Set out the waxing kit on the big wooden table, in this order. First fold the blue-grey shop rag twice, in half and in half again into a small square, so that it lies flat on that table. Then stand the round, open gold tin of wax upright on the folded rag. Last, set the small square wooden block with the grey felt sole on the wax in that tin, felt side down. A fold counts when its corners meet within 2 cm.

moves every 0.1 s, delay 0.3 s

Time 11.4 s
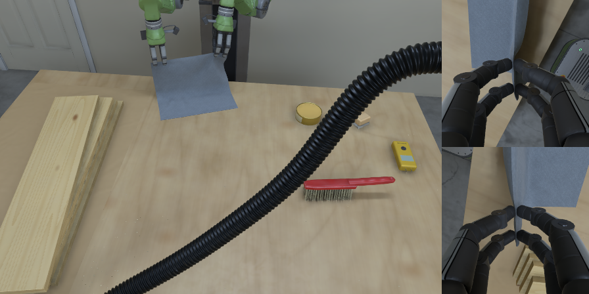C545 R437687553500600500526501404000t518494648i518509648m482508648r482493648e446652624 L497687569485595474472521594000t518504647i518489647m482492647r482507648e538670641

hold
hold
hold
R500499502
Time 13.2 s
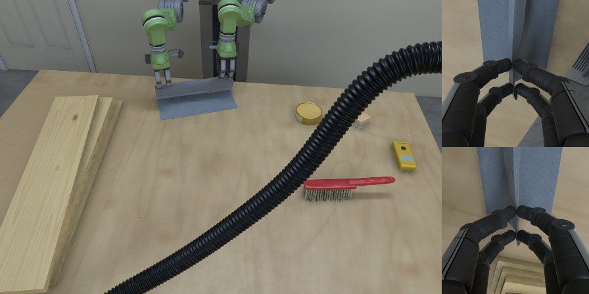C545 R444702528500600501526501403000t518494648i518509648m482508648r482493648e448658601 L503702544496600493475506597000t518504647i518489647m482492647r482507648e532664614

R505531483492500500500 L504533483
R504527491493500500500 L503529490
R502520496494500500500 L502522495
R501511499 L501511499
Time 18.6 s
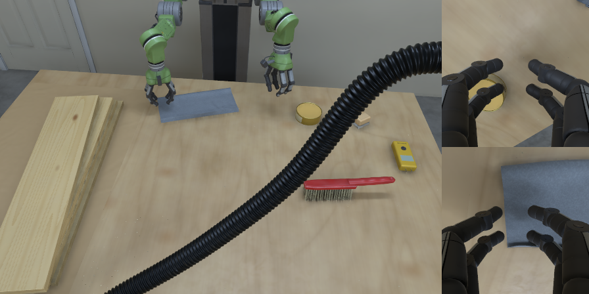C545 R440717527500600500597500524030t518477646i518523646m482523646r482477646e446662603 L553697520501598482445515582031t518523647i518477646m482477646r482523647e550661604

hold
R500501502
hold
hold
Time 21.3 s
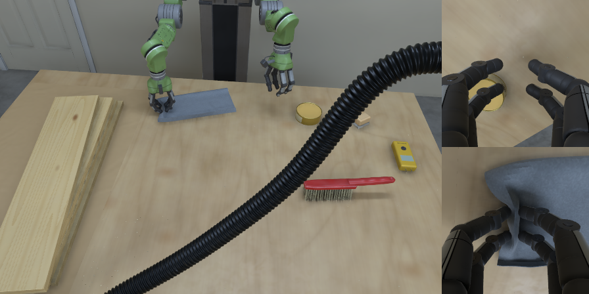C545 R440724526501600500597499524005t518490647i518511646m482511646r482487647e445664603 L553697520501598482445515582031t518523647i518477646m482477646r482523647e550661604

Rt500506500i500494500
Rt500507499i500499500
Rt500511495i500486494m500486495r500516494
R499504502t500520488i500473485m500472486r500529485
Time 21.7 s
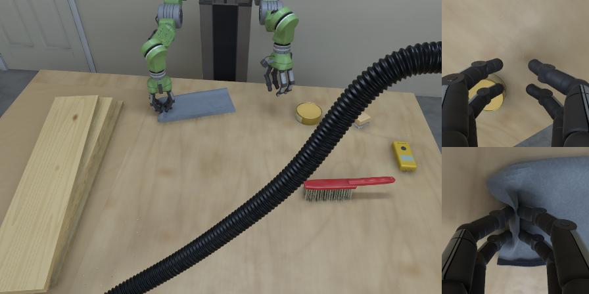C545 R440723526501600500597500524001t518493648i518510647m482512647r482488648e445664603 L553697520501598482445515582031t518523647i518477646m482477646r482523647e550661604

R500503503t500527483i500463476m500464478r500537477
hold
Rt500526484
R499502502
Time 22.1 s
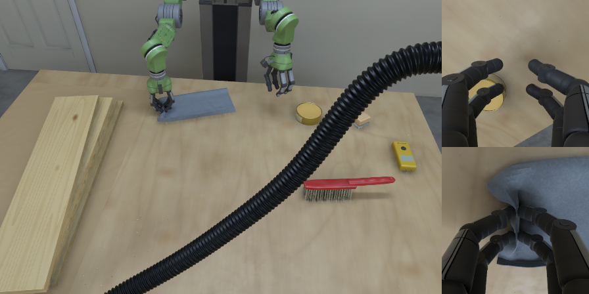C545 R440724526500600500597499524000t518494647i518510647m482509646r482493646e445664603 L553697520501598482445515582031t518523647i518477646m482477646r482523647e550661604

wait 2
R501491502
R503481503
R506469503
R508462505 L500499502
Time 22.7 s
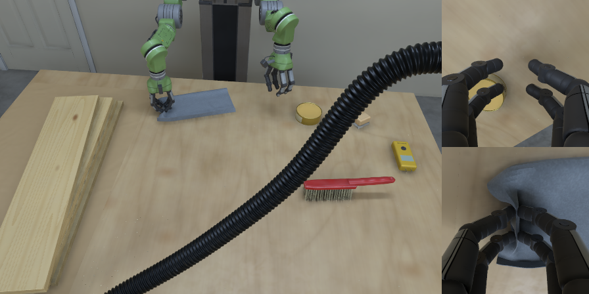C545 R440723526500600500597500524000t518494647i518510647m482509646r482493646e446664603 L553697520501598482445515582031t518523647i518477646m482477646r482523647e550661604

R511457505
R514458506500500501500i500464477
R519460506
R524464508
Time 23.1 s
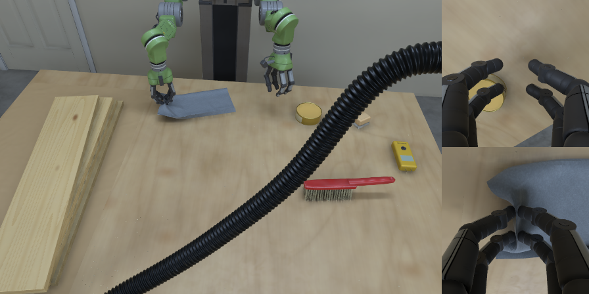C545 R443710527500600500597500524000t518494647i518510647m482509646r482493646e447660604 L553697520501598483445515582031t518523647i518477646m482477646r482523647e550661605

R526469508
R526475508
R522482507
R516487506
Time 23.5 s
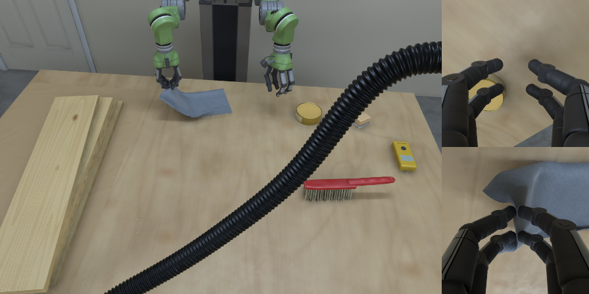C545 R453693530499600499597501524000t518494647i518510647m482509646r482493646e452653605 L553697520501598483445515582031t518523647i518477646m482477646r482523647e550661604

R508493504
R502497502
hold
hold
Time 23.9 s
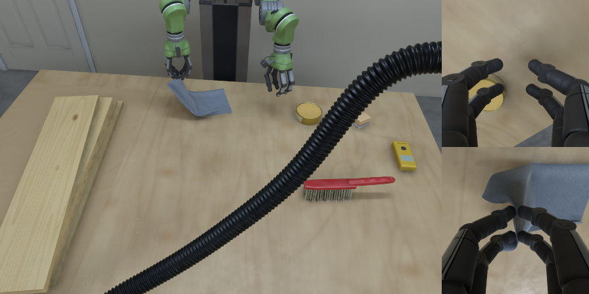C545 R460687532499600499597501524000t518494647i518510647m482509646r482493646e455649605 L553697520501598482445515582031t518523647i518477646m482477646r482523647e550661604

hold
hold
hold
hold
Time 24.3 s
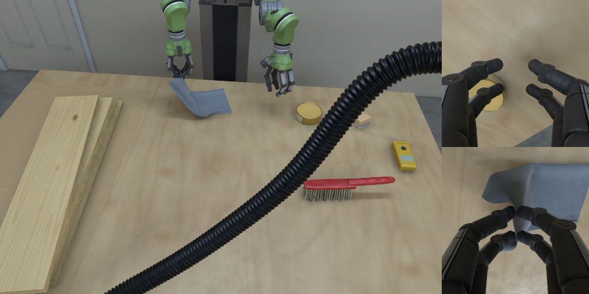C545 R460687532499600500597501524000t518494647i518510647m482509646r482493646e455649605 L553697520501598482445515582031t518523647i518477646m482477646r482523647e550661604

R508505503e503496503 Le500501498
R518511505
R527516507
R531519508500501499500
R533520508
R533520508
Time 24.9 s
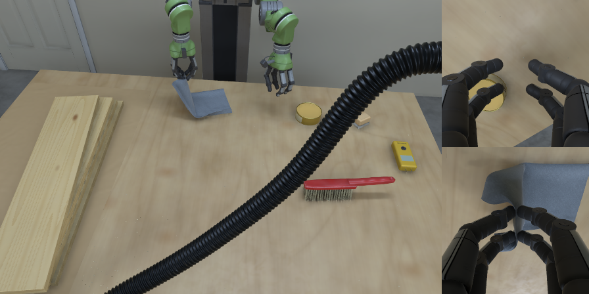C545 R467691533499600500597501524000t518494647i518510647m482509646r482493646e458650607 L553697520501598482445515582031t518523647i518477646m482477646r482523647e550661604

R533521509500501500500
R532522508
R529525507499501499500
R526528507
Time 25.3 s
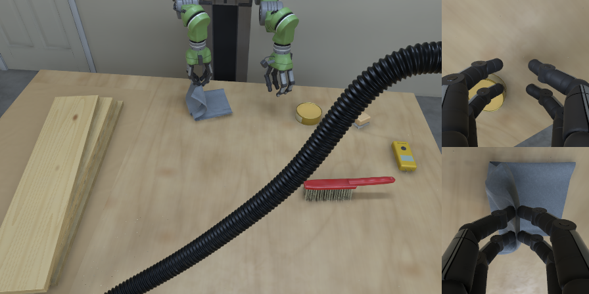C545 R483702537500600500597500523000t518494647i518510647m482509646r482493646e465657609 L553697520501598482445515582031t518523647i518477646m482477646r482523647e550661604

R520531506
R514531505
R509526504
R505519502
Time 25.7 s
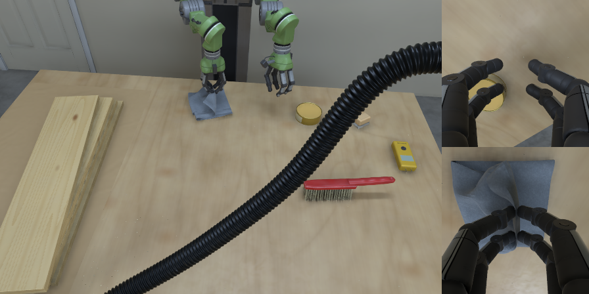C545 R493713538500600500598500522000t518494647i518510647m482509646r482493646e470664611 L553697520501598482445515582031t518523647i518477646m482477646r482523647e550661604

R502510501
R500503502
hold
R499499501500500500500
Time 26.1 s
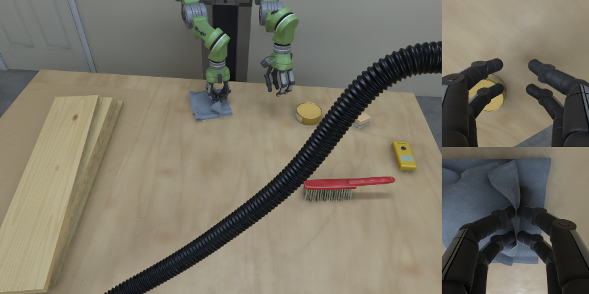C545 R496722539500600500598500522000t518494647i518510647m482509646r482493646e471668612 L553697520501598482445515582031t518523647i518477646m482477646r482523647e550661604

hold
hold
R499499502
hold
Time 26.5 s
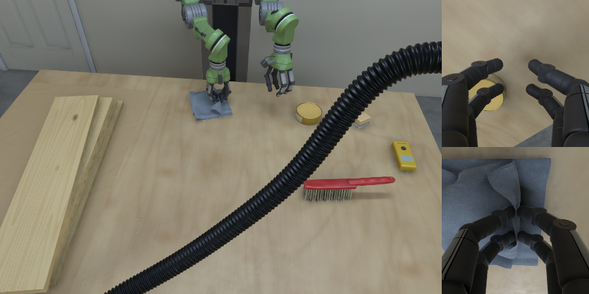C545 R496722539500600500598500522000t518494647i518510647m482509646r482493646e471668612 L553697520501598482445515582031t518523647i518477646m482477646r482523647e550661604

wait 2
R496488500
R491476499
R485468498
R479465498
